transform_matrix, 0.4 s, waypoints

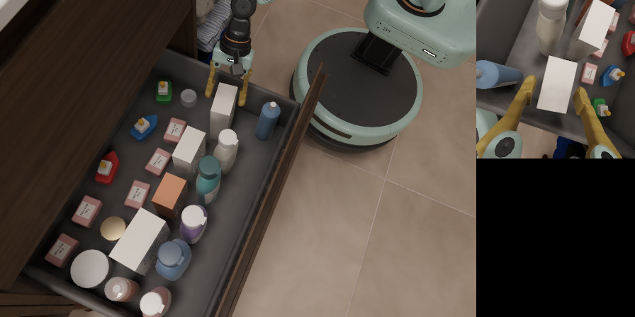R 432 -264 154, 40 13 -91, 32 -95 0, 66. Camera 848 -41 915, -36 -13 -93, -54 84 9
matrix: 0.857 0.322 0.402 0.432 0.293 -0.947 0.134 -0.264 0.424 0.003 -0.906 0.154; gripper: 0.066

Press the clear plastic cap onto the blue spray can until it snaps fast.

matrix: 0.847 0.330 0.416 0.437 0.296 -0.944 0.146 -0.262 0.441 0.000 -0.897 0.139
